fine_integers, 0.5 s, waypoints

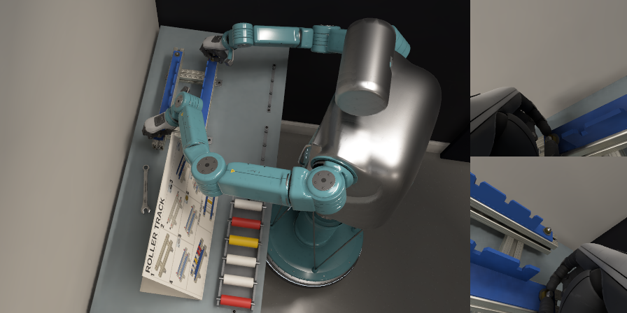R 594 -214 857, 0 0 -100, 99 -10 0, 2, tips 16 34 106, 18 58 107, 7 45 63. L 614 145 861, 0 1 -100, -81 -59 0, 2, tips 17 -34 106, 18 -58 107, 6 -43 67. Base. Camera 110 751 2365, 15 -39 -91, -90 -43 4
59363,-21371,85671,23332,21029,6,220,1576,3421,10584,1845,5805,10687,668,4476,6297,61413,14504,86061,-27969,14188,68,162,1664,-3408,10630,1826,-5794,10733,623,-4346,6700,0,0,0

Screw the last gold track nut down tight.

59216,-21433,85375,25770,17950,19,89,2016,5177,9576,2153,4421,9884,670,4486,6300,61706,14909,86044,-17784,22685,2627,0,1937,-4282,10146,1933,-4983,10337,626,-4449,6311,14,-3,2
